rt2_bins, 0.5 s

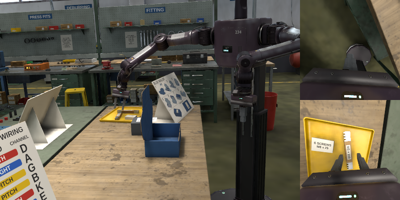R 454 -671 75, 20 -10 -97, 65 -73 21, 44. L 408 214 138, 1 0 -100, 0 -100 0, 0. Base. Camera 1687 895 575, -68 -70 -23, -71 71 -5

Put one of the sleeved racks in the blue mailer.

0 128 131 128 128 128 128 154 128 128 128 128 128 128 255 128 128 128
